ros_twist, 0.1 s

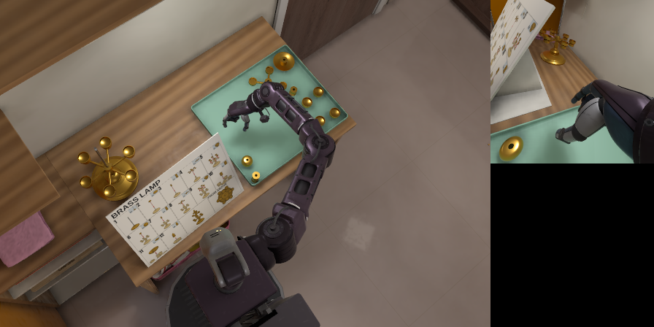R 488 -321 139, -25 24 -94, 68 73 1, 36, tips 13 6 104, 13 72 105, 5 37 62, -9 34 55, -18 32 50. Base. Camera -15 79 1688, 23 -22 -95, -54 -84 6

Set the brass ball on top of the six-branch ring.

twist: {linear: {x: -0.208, y: 0.017, z: -0.107}, angular: {x: 0.16, y: 0.18, z: -0.10}}
gripper: {position: 0.036}
thumb: {thumb_x: 0.000, thumb_y: 0.000, thumb_z: 0.000}
index: {index_x: 0.000, index_y: 0.000, index_z: 0.000}
middle: {middle_x: 0.000, middle_y: 0.000, middle_z: 0.000}
ring: {ring_x: 0.000, ring_y: 0.000, ring_z: 0.000}
little: {little_x: 0.000, little_y: 0.000, little_z: 0.000}
cmd_vel: {linear: {x: 0.000, y: 0.000}, angular: {z: 0.00}}
